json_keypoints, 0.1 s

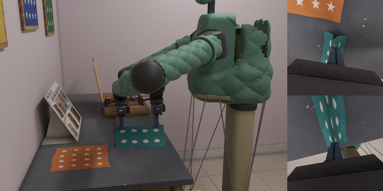R 350 227 100, 0 0 -100, 17 -99 0, 2. L 530 260 100, 0 -1 -100, 17 -99 1, 2. Base. Camera 280 1697 635, 9 -97 -24, -100 -9 -1
{"right": {"points": [349.4, 227.0, 220.2, 347.8, 238.2, 100.3, 351.5, 216.6, 100.2]}, "left": {"points": [529.6, 260.2, 219.8, 531.6, 248.7, 99.9, 527.8, 270.3, 99.8]}, "base": [0.0, 0.0, 0.000]}

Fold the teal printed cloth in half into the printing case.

{"right": {"points": [350.4, 225.2, 249.9, 348.8, 235.3, 129.9, 352.2, 215.2, 129.9]}, "left": {"points": [531.0, 257.0, 248.3, 532.6, 246.4, 128.3, 529.0, 266.6, 128.2]}}
